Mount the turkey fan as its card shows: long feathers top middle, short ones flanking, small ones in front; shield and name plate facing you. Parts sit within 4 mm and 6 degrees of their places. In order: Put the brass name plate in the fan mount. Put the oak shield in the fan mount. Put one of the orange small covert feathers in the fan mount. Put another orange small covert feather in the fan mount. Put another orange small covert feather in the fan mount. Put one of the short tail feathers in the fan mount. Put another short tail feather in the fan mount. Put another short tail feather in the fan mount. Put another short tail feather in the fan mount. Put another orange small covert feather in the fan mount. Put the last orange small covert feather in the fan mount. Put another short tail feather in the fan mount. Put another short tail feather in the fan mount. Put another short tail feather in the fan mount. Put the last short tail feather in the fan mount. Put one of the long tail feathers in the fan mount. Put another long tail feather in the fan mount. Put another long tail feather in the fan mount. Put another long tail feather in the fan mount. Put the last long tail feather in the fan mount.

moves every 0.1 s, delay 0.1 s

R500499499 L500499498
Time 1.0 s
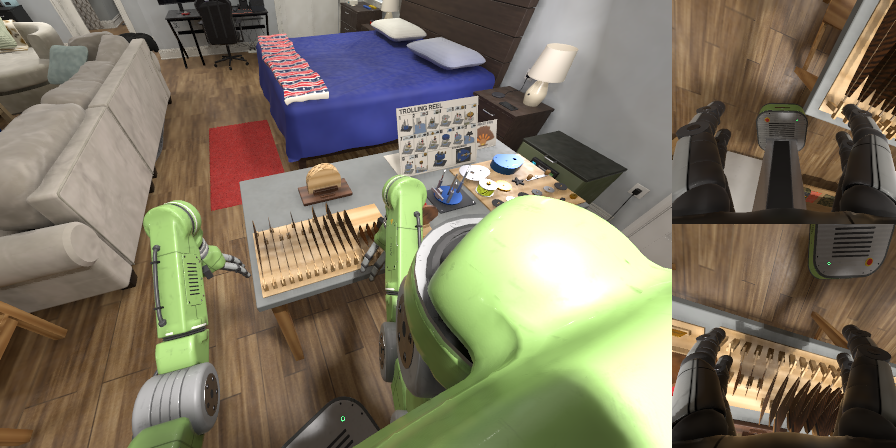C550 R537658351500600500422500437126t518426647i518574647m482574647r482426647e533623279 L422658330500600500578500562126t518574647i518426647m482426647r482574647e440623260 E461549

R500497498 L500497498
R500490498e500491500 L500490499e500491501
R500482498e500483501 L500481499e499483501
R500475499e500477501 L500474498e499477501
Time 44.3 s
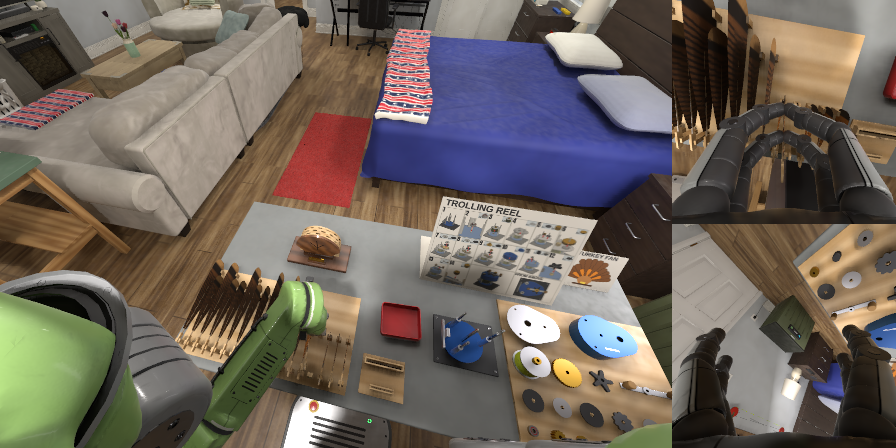C553 R694637227564577498450544575126t518426647i518574647m482574647r482426647e587627230 L482676301497599516600504495000t519505645i518494646m482494645r482505645e438625230 E512552

L480486523506483504500
L480487522506483504500
L480488522506483505500
L480488523507483505500
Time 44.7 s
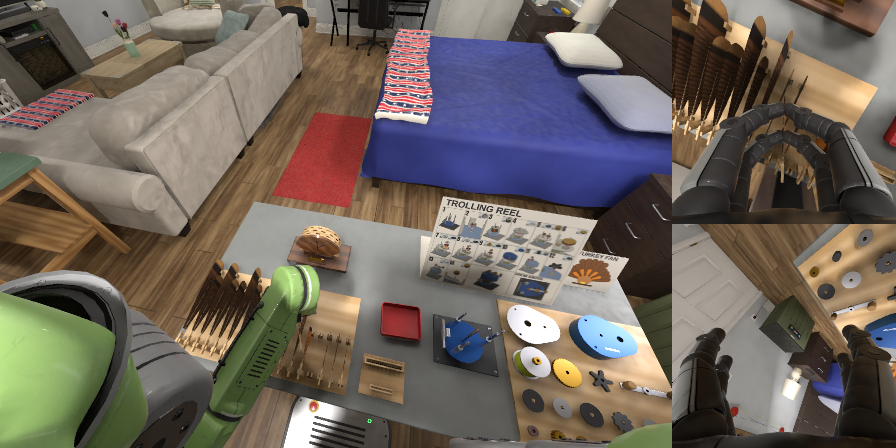C553 R694637227564577498450544575126t518426647i518574647m482574647r482426647e587627230 L474670311487597522598508520000t519505645i518494646m482494645r482505645e442625232 E512552

L480489523507483505500
L480490523507483504500
L480491523506483504500
L480492523506484504500
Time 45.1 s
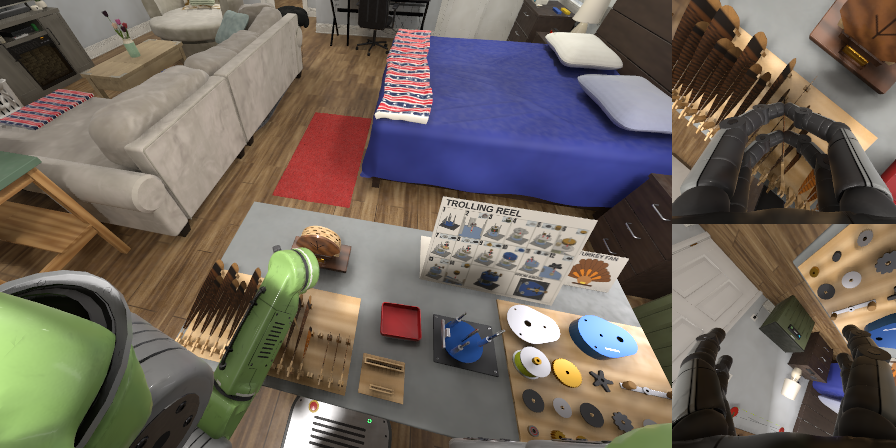C553 R694637227564577498450544575126t518426647i518574647m482574647r482426647e587627230 L465665321475593526589511545000t519505645i518494646m482494645r482505645e447625237 E512552

L480492524506484505500
L480493525507483505500
L481493525507483504500
L481494525507483504500
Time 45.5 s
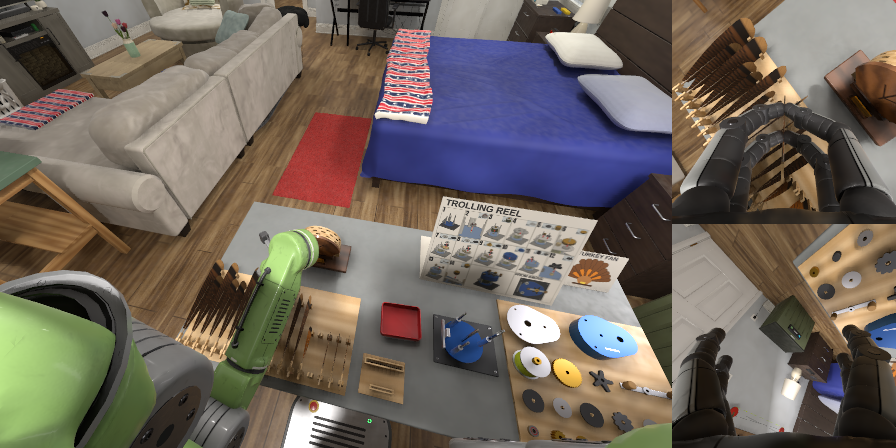C553 R694637227564577498450544575126t518426647i518574647m482574647r482426647e587627230 L457662331462589527574511567000t519505645i518494646m482494645r482505645e452626245 E512552

L481495526506483504500
L481495527506483504500
L481496527507484504500
L481496527507484504500
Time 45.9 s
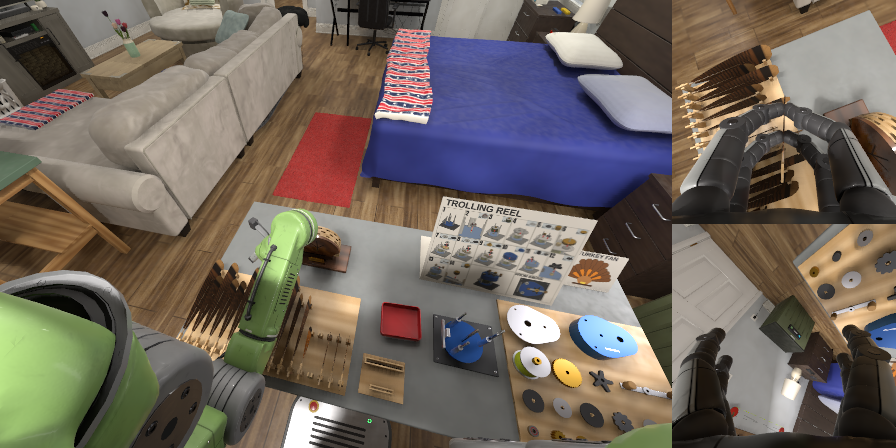C553 R694637227564577498450544575126t518426647i518574647m482574647r482426647e587627230 L449659343451584523554508584000t519505645i518494646m482494645r482505645e456627256 E512552

L482496526506484504500
L484497524506486503500
L486498521505488503500
L488498517504490503500
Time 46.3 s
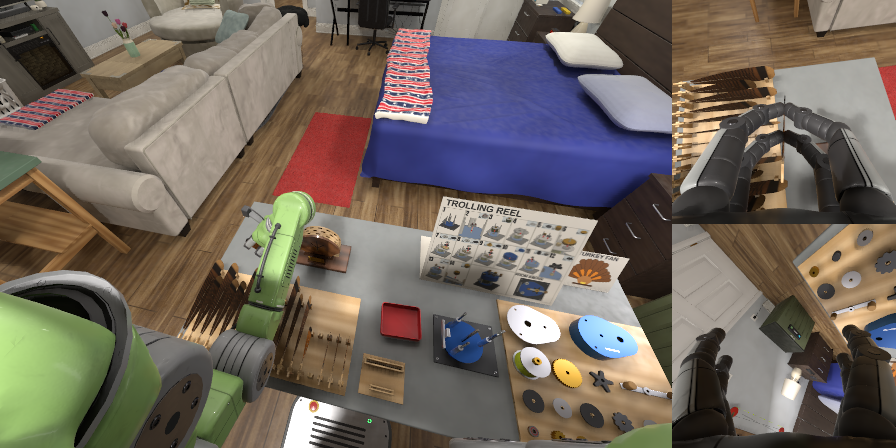C553 R694637227564577498450544575126t518426647i518574647m482574647r482426647e587627230 L441658353442580518533503594000t519505645i518494646m482494645r482505645e459627268 E512552

L490498513503493502500
L493499510503495501500
L494499507502496501500
hold
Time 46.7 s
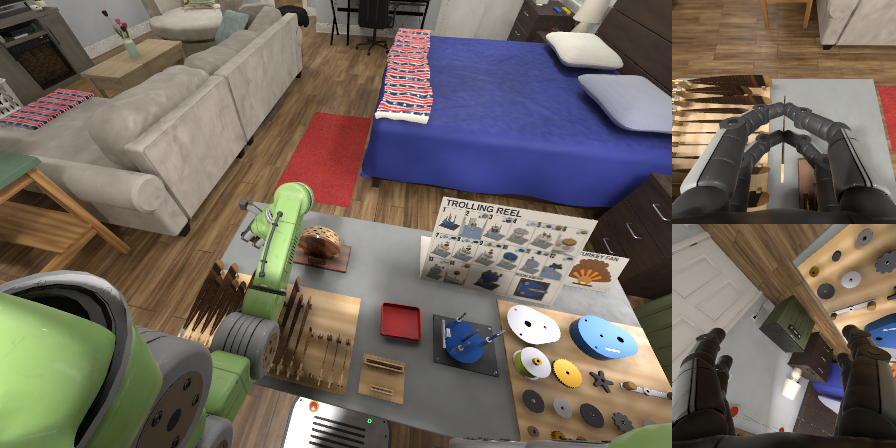C553 R694637227564577498450544575126t518426647i518574647m482574647r482426647e587627230 L438657359438577514523500597000t519505645i518494646m482494645r482505645e460626276 E512552

L498500500501499500500
hold
L499500499
hold
hold
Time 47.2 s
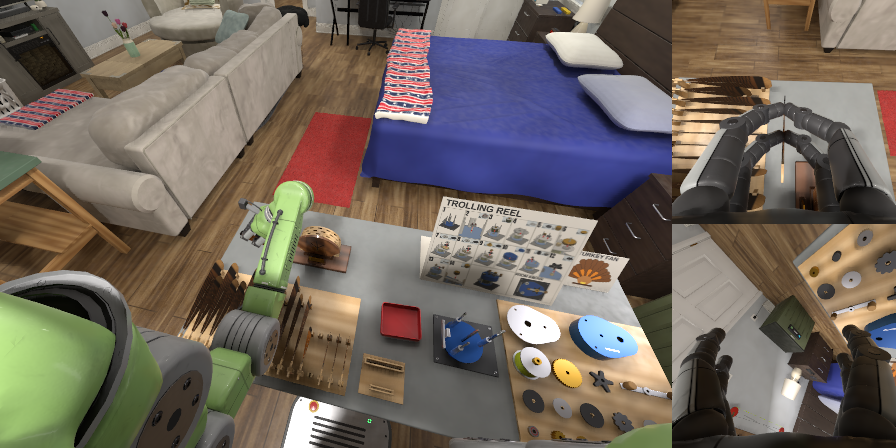C553 R694637227564577498450544575126t518426647i518574647m482574647r482426647e587627230 L437657360438577514521500598000t519505645i518494646m482494645r482505645e460626277 E512552

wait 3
L502500509
L506501521
L508502529
L509503530
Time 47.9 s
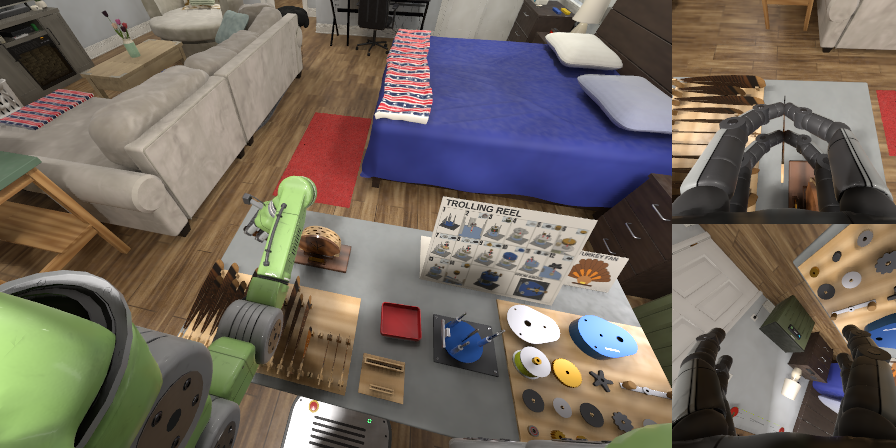C553 R694637227564577498450544575126t518426647i518574647m482574647r482426647e587627230 L439658366437577514521500598000t519505645i518494646m482494645r482505645e462625282 E512552

L509502528
L508501523501501500500
L508502518
L508503515
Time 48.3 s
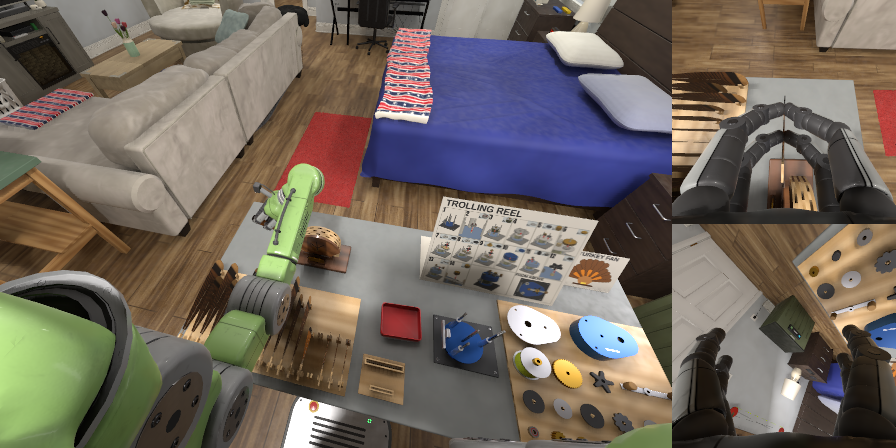C553 R694637227564577498450544575126t518426647i518574647m482574647r482426647e587627229 L443659376437576514521500598000t519505645i518494646m482494645r482505645e464622292 E512552

L508504511501500500500
L509505507
L508505502
L507505499
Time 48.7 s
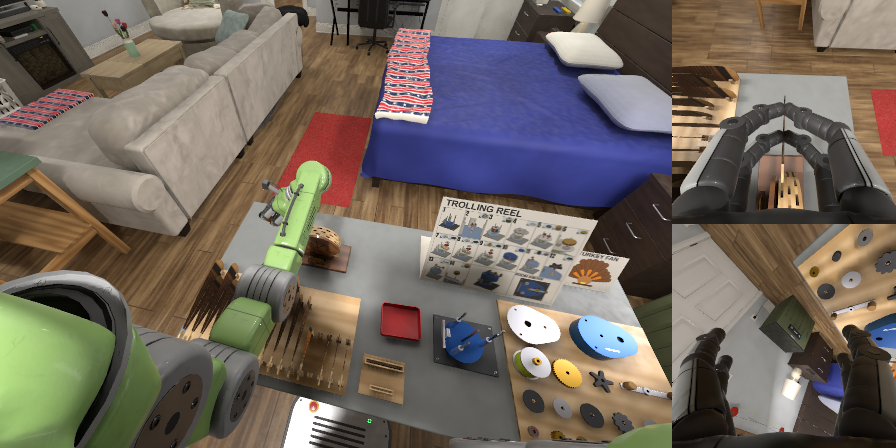C553 R694637227564577498450544575126t518426647i518574647m482574647r482426647e587627230 L447661381437576514521500598000t519505645i518494646m482494645r482505645e467620298 E512552

L506504497
L504503496
L501502497
hold
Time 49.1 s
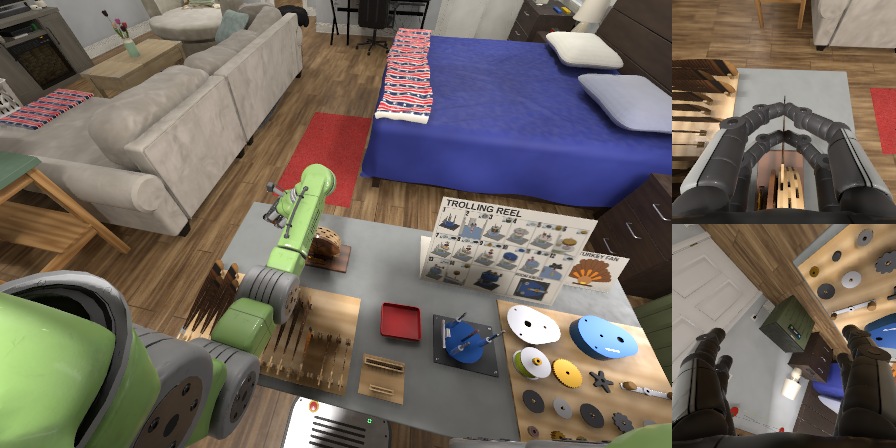C553 R694637227564577498450544575126t518426647i518574647m482574647r482426647e587627230 L450663380437576514521500598000t519505645i518494646m482494645r482505645e468621298 E512552

L499500499
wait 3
L500500499499500500500
L502501499
L503502499
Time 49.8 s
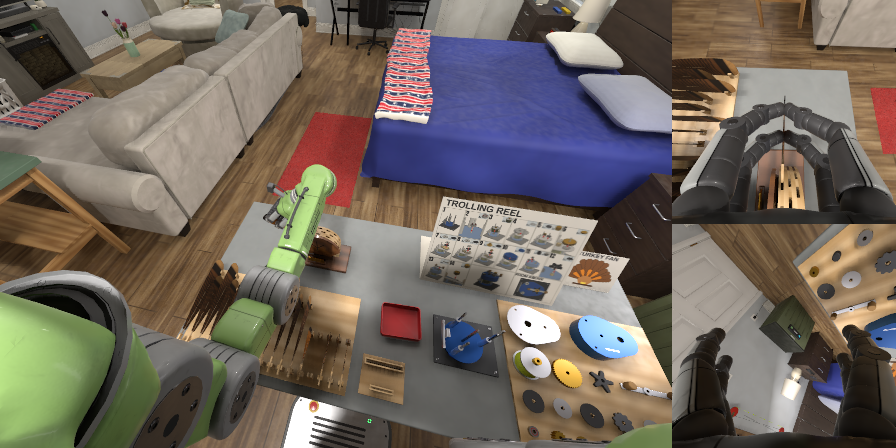C553 R694637227564577498450544575126t518426647i518574647m482574647r482426647e587627230 L450663380437576514521500598000t519505645i518494646m482494645r482505645e468621298 E512552

L503502499t500471480i500543462
L504503498
L506504497
hold
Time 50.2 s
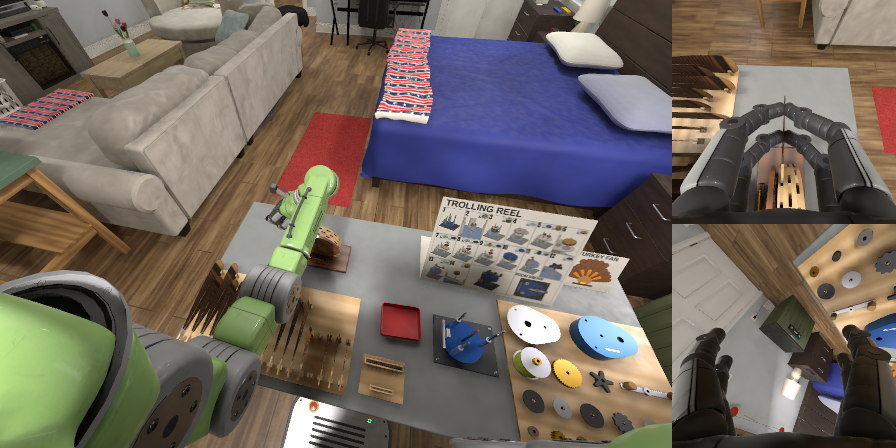C553 R694637227564577498450544575126t518426647i518574647m482574647r482426647e587627230 L452664380437576513521501598000t519505645i518495645m482494645r482505645e469621298 E512552

hold
hold
L502503498
L506505498
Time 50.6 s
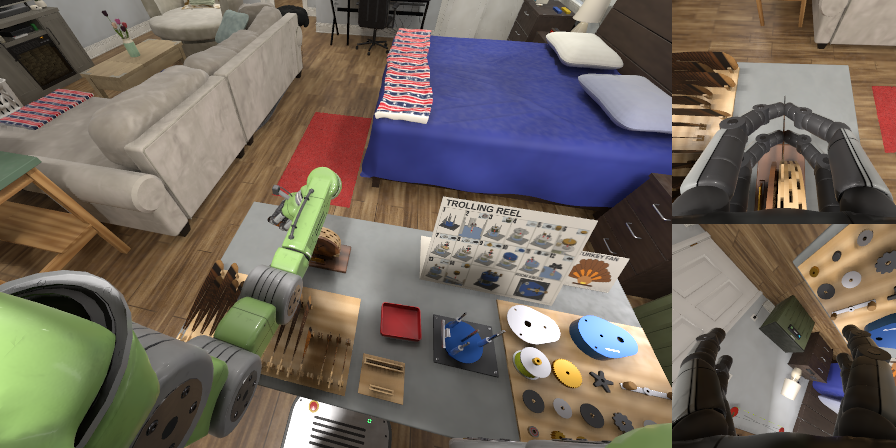C553 R694637227564577498450544575126t518426647i518574647m482574647r482426647e587627230 L453665380437576513521500598000t519505645i518495645m482494645r482505645e469621298 E512552

L508506497
L508505497
L506504498
L504503498
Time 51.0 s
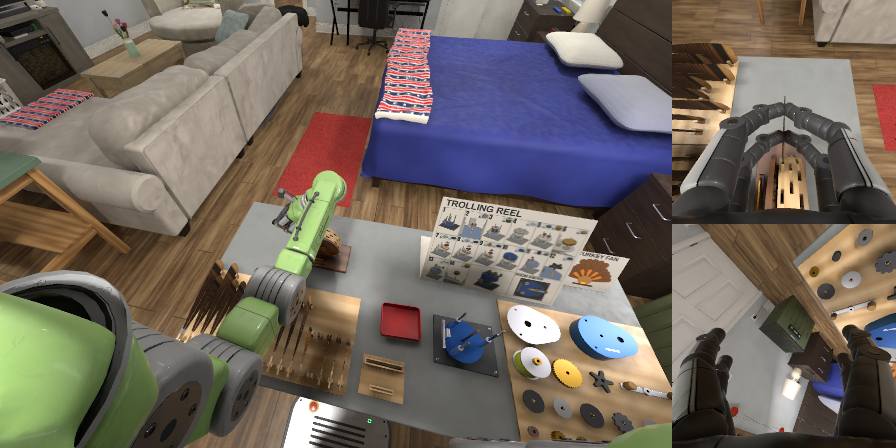C553 R694637227564577498450544575126t518426647i518574647m482574647r482426647e587627230 L457668379437576513521500598000t519505645i518495645m482494645r482505645e471622298 E512552

L502502498
hold
hold
hold
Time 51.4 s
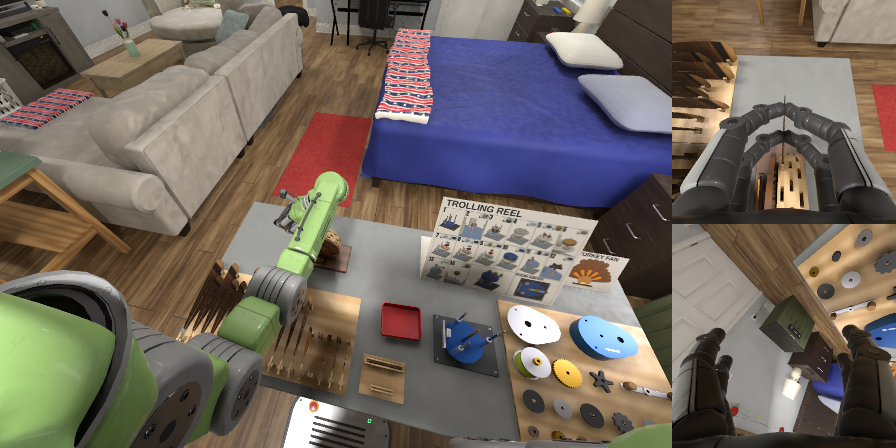C553 R694637227564577498450544575126t518426647i518574647m482574647r482426647e587627230 L458668379437576514521500598000t519505645i518495645m482495645r482505645e472622298 E512552

L499501499t500477486i500536474m500535475r500465475
L498500499t500492496i500514493m500514493r500487493
Lt500501500i500500501m500500501r500500501
L500498498t500501500i500499500m500499500r500501500
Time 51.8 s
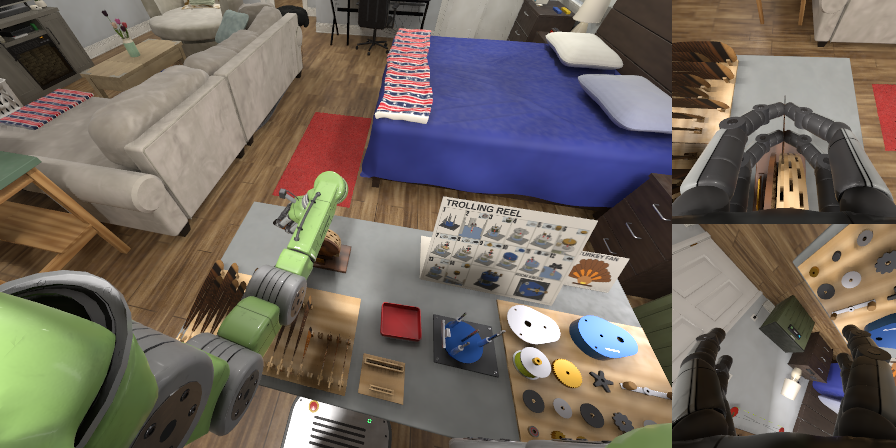C553 R694637227564577498450544575126t518426647i518574647m482574647r482426647e587627230 L458668379437576514521500598000t519507645i518494646m482494646r482506646e471622298 E512552

L503493498t500501500i500498500m500499500r500501500
L507487497t500501499i500498499m500498499r500501499
L511483495500501500500t500503499i500498499m500497499r500502499
L514482491499503500500i500498499
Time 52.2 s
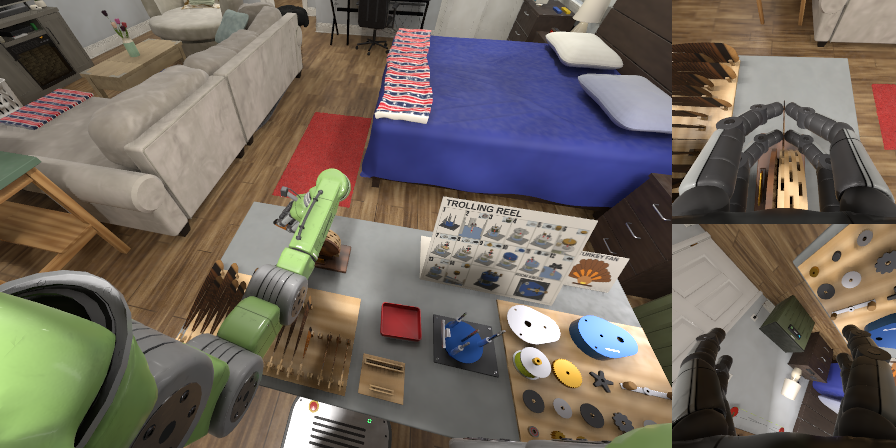C553 R694637227564577498450544575126t518426647i518574647m482574647r482426647e587627230 L460664378437576514521500598001t519509645i518491646m482492646r482508646e472621297 E512552

L514486485498506499500t500502501i500496500m500497500r500504500
L513492479497509498500t500502502m500497501
L513498473495512497500i500497501r500503501
L513501468494514496500t500502501m500498501
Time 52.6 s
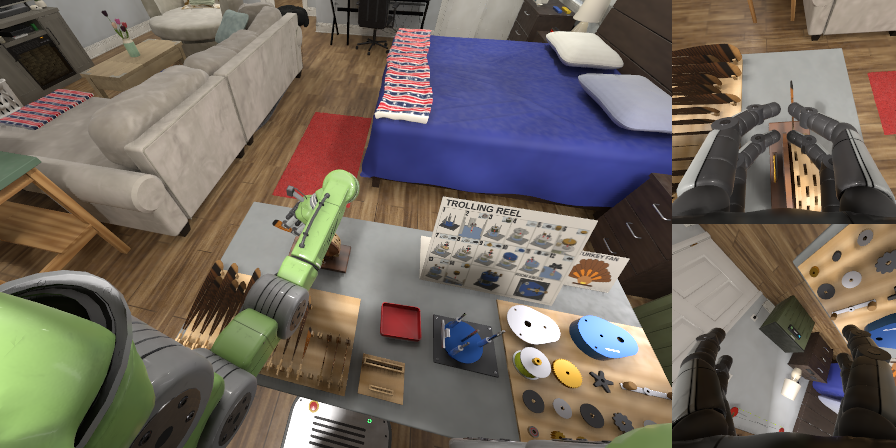C553 R694637227564577498450544575126t518426647i518574647m482574647r482426647e586627230 L466660371440578518532503595008t519512646i518488646m482488646r482512646e472620292 E512552

L513504465493516496500
L514505464493517496500
L514506464493517496500
L513506464493517496500
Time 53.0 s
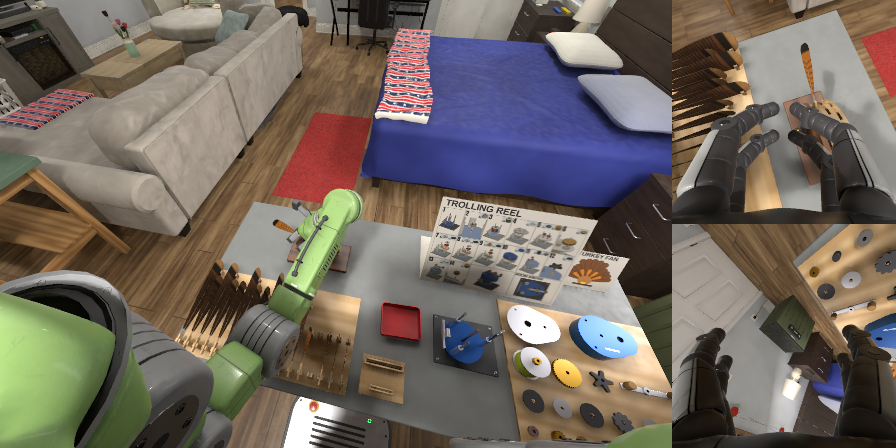C553 R694637227564577498450544575126t518426647i518574647m482574647r482426647e587627230 L474661357450583524554508583011t519513647i518487646m482487646r482513647e469624278 E512552

L513506464493517496500
L513507464493517495500
L512507464493517495500
L512507464493518496500
